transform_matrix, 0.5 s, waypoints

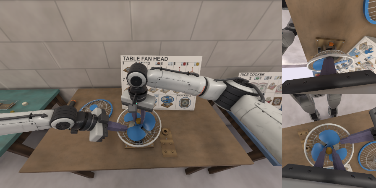R 411 -2 156, 0 0 -100, 35 94 0, 27. L 387 74 116, 21 -64 -74, 95 30 1, 0. Base. Camera 152 -3 573, 73 -3 -68, -4 -100 0
right matrix: -0.937 0.349 0.004 0.411 0.349 0.937 0.002 -0.002 -0.003 0.003 -1.000 0.156; gripper: 0.027
left matrix: -0.222 0.953 0.207 0.387 0.710 0.303 -0.636 0.074 -0.668 0.006 -0.744 0.116; gripper: 0.000
base: 0.000 0.000 0.000

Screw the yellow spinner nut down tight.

right matrix: -0.575 0.818 0.001 0.411 0.818 0.575 0.002 -0.002 0.001 0.002 -1.000 0.153; gripper: 0.039
left matrix: -0.222 0.953 0.205 0.387 0.710 0.302 -0.636 0.073 -0.668 0.004 -0.744 0.116
